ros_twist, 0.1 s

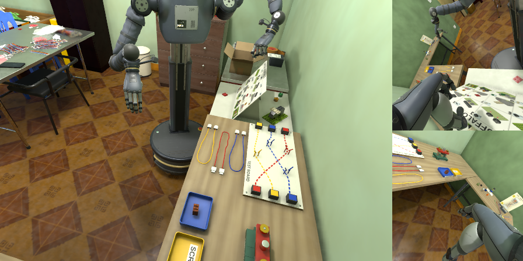R 496 -269 261, 0 0 -100, 100 0 0, 96, tips 15 -12 123, 21 106 124, 4 106 125, -13 107 122, -28 104 102. L 221 419 350, 12 11 -99, -40 91 5, 27, tips 16 -18 107, 16 -76 108, 6 -44 74, -10 -40 66, -21 -39 59. Base. Camera 1345 -196 845, -72 18 -67, 18 98 7

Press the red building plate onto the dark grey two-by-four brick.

right_twist: {linear: {x: 0.000, y: 0.000, z: 0.000}, angular: {x: 0.00, y: 0.00, z: 0.00}}
right_gripper: {position: 0.096}
right_thumb: {thumb_x: 0.000, thumb_y: 0.000, thumb_z: 0.000}
right_index: {index_x: 0.000, index_y: 0.000, index_z: 0.000}
right_middle: {middle_x: 0.000, middle_y: 0.000, middle_z: 0.000}
right_ring: {ring_x: 0.000, ring_y: 0.000, ring_z: 0.000}
right_little: {little_x: 0.000, little_y: 0.000, little_z: 0.000}
left_twist: {linear: {x: -0.119, y: -0.062, z: -0.124}, angular: {x: -0.17, y: 0.11, z: -0.92}}
left_gripper: {position: 0.027}
left_thumb: {thumb_x: 0.000, thumb_y: 0.000, thumb_z: 0.000}
left_index: {index_x: 0.000, index_y: 0.000, index_z: 0.000}
left_middle: {middle_x: 0.000, middle_y: 0.000, middle_z: 0.000}
left_ring: {ring_x: 0.000, ring_y: 0.000, ring_z: 0.000}
left_little: {little_x: 0.000, little_y: 0.000, little_z: 0.000}
cmd_vel: {linear: {x: 0.000, y: 0.000}, angular: {z: 0.00}}
